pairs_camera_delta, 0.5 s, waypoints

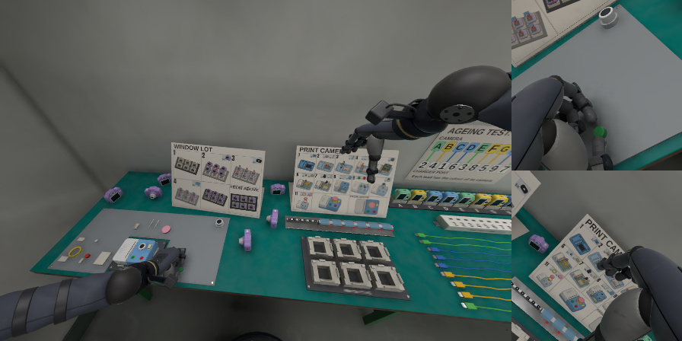R 261 -20 439, 0 76 65, -11 -64 76, 96, tips 15 -12 123, 21 106 124, 4 106 125, -13 107 122, -28 104 102. L -264 346 600, 12 76 64, -9 65 -76, 10, tips 17 -29 106, 18 -65 108, 6 -44 74, -10 -41 65, -21 -39 60. Base. Camera 657, 0 -76 -65

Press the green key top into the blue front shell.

R: position x=+0 y=+0 z=+0 | L: position x=+0 y=+2 z=+1 grip=-7 thumb thumb_x=+0 thumb_y=-5 thumb_z=+0 index index_x=+0 index_y=+5 index_z=+0 middle middle_x=+0 middle_y=+0 middle_z=+0 ring ring_x=+0 ring_y=+0 ring_z=-1 little little_x=+0 little_y=+0 little_z=+0 | base forward=+0 left=+0 turn_left=+0.0
